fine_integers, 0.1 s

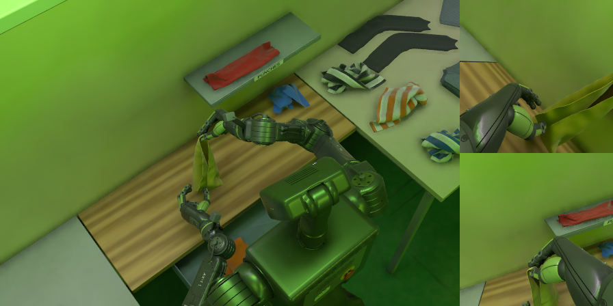R 486 -19 1144, 37 66 -65, 87 -50 -1, 0, tips 13 37 126, 24 49 125, 7 51 127, -10 43 56, -22 42 51. L 458 50 935, 69 -69 -21, -71 -71 -1, 33, tips 15 -23 124, 24 -71 125, 6 -71 125, -10 -40 66, -21 -39 59. Base. Camera -325 439 2433, 46 -31 -83, -62 -79 -5
48639,-1884,114381,-21822,-12588,-9996,0,1326,3664,12573,2362,4851,12516,705,5141,12701,-1009,4264,5556,-2188,4201,5087,45796,4995,93477,19703,-8202,15911,3286,1540,-2336,12441,2382,-7112,12490,602,-7133,12488,-1007,-4008,6577,-2096,-3937,5940,0,0,0

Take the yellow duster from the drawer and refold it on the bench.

48635,-1859,114376,-21823,-12582,-9996,0,1709,5735,11879,2117,4081,12226,550,4129,12169,-1064,4216,5563,-2141,4179,5136,45847,4805,93559,19018,-9050,15203,2610,1540,-2736,12441,2382,-6712,12490,601,-6732,12488,-1016,-4003,6545,-2129,-3974,5888,2,1,-1
